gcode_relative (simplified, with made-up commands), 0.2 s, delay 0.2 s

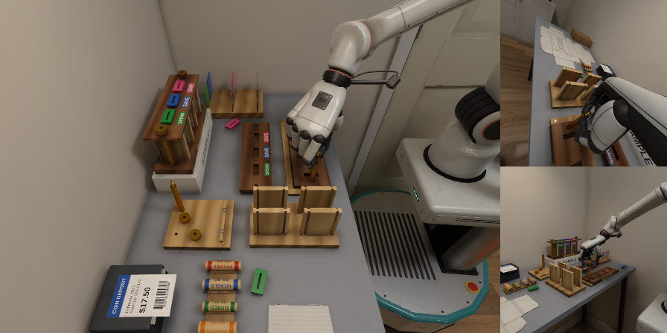R 507 139 99, 2 6 -100, 55 83 6, 0, tips 24 51 154, 26 80 156, 9 61 96, -14 57 86, -30 57 77. Base. Camera 610 645 620, 9 -67 -73, -100 -9 -3

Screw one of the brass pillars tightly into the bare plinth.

G91 G1 X-0.6 Y-0.2 Z-0.5 A-0.1 B0.2 C-7.4 S0.3
M100 (middle) 0.0 0.6 -1.3
M100 (ring) -0.5 0.6 -1.0
M100 (little) -0.2 0.4 -1.0
